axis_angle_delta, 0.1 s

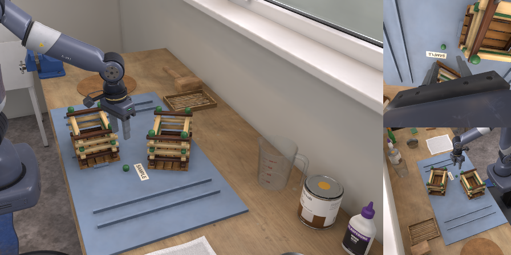R 446 -86 157, 4 2 -100, -42 91 0, 46. Base. Camera 237 -1071 794, 36 77 -53, 91 -41 2

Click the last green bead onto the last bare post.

position: 0.2 -0.9 -3.1; rotation: 0.12 -0.25 0.96 8.6
base: 0.0 0.0 0.0
